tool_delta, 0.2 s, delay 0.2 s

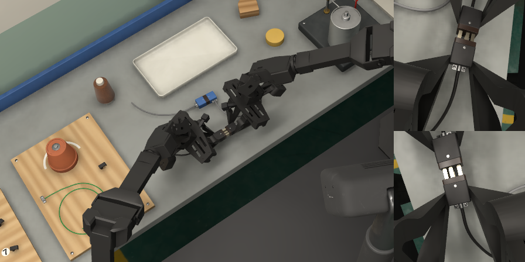R -48 1501 878, -32 93 -18, -53 -2 85, 24. L -106 1500 842, 48 81 33, 53 3 -85, 24. Camera 1540, -9 86 50, 100 10 0

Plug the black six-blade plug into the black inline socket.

R500500500500500500495 L501500501500500500496
